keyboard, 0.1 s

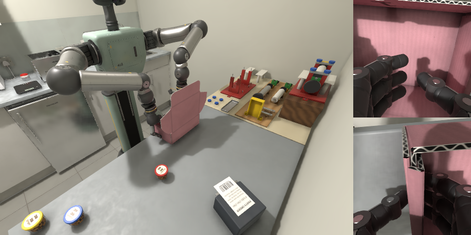R -106 582 635, 24 96 -14, 67 -6 74, 8, tips 0 -11 143, 23 15 146, 0 14 146, -23 13 146. L 9 526 749, -3 99 -13, 69 11 71, 12, tips 0 15 144, 23 -14 146, 0 -14 146, -23 -14 146. Base. Camera 613, -2 59 80, 100 4 0

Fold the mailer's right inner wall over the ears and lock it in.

R> d1 k1 l1 x7 L> a3 r7 s5 k3 j2 x3 thumb 0 -1 -1
